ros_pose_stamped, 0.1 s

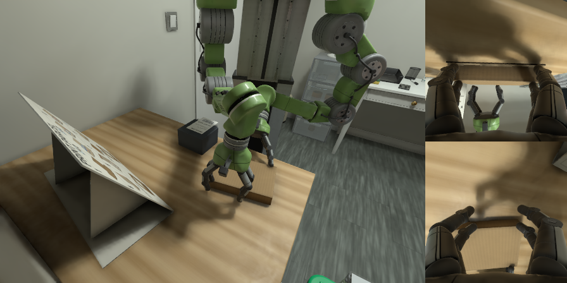R 483 -70 48, 4 -8 -100, -13 -99 7, 75, tips 18 -46 147, 18 46 147, -18 47 147, -18 -46 146. L 314 -12 31, 76 -10 -65, 13 99 0, 126, tips 18 74 147, 18 -74 146, -18 -74 147, -18 74 147. Base. Camera 872 -38 468, -81 -16 -56, -21 98 3
right_pose: {position: {x: 0.4834, y: -0.0704, z: 0.0476}, orientation: {x: 0.997, y: -0.065, z: 0.025, w: 0.037}}
right_gripper: {position: 0.0754}
right_thumb: {thumb_x: 0.0184, thumb_y: -0.0457, thumb_z: 0.1467}
right_index: {index_x: 0.0184, index_y: 0.0457, index_z: 0.1465}
right_middle: {middle_x: -0.0184, middle_y: 0.0468, middle_z: 0.1470}
right_ring: {ring_x: -0.0184, ring_y: -0.0461, ring_z: 0.1463}
left_pose: {position: {x: 0.3143, y: -0.0115, z: 0.0306}, orientation: {x: 0.058, y: 0.905, z: -0.027, w: 0.420}}
left_gripper: {position: 0.1261}
left_thumb: {thumb_x: 0.0184, thumb_y: 0.0742, thumb_z: 0.1466}
left_index: {index_x: 0.0184, index_y: -0.0739, index_z: 0.1464}
left_middle: {middle_x: -0.0184, middle_y: -0.0742, middle_z: 0.1467}
left_ring: {ring_x: -0.0184, ring_y: 0.0745, ring_z: 0.1469}
base: {forward: 0.0000, left: 0.0000, turn_left: 0.000}

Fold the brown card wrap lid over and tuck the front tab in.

right_pose: {position: {x: 0.4835, y: -0.0704, z: 0.0475}, orientation: {x: 0.997, y: -0.065, z: 0.025, w: 0.037}}
right_gripper: {position: 0.0753}
right_thumb: {thumb_x: 0.0184, thumb_y: -0.0455, thumb_z: 0.1463}
right_index: {index_x: 0.0184, index_y: 0.0457, index_z: 0.1466}
right_ring: {ring_x: -0.0184, ring_y: -0.0462, ring_z: 0.1462}
left_pose: {position: {x: 0.3144, y: -0.0119, z: 0.0284}, orientation: {x: 0.058, y: 0.905, z: -0.029, w: 0.420}}
left_thumb: {thumb_x: 0.0184, thumb_y: 0.0733, thumb_z: 0.1467}
left_index: {index_x: 0.0184, index_y: -0.0734, index_z: 0.1472}
left_middle: {middle_x: -0.0184, middle_y: -0.0736, middle_z: 0.1464}
left_ring: {ring_x: -0.0184, ring_y: 0.0737, ring_z: 0.1466}
base: {forward: 0.0000, left: 0.0001, turn_left: 0.000}
